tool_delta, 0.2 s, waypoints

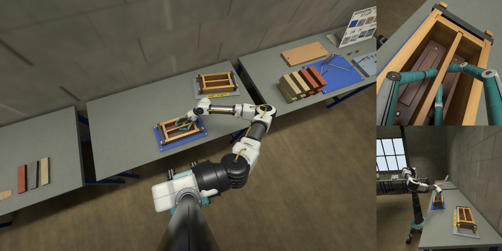R -72 1095 403, -60 75 -29, -38 6 92, 23, tips 0 -10 200, 20 9 199, -19 10 199. Base. Camera 1155, 0 93 36, 100 0 0

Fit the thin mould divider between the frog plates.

R499500501500500500512t500493497i506503500m494504500 B500500500
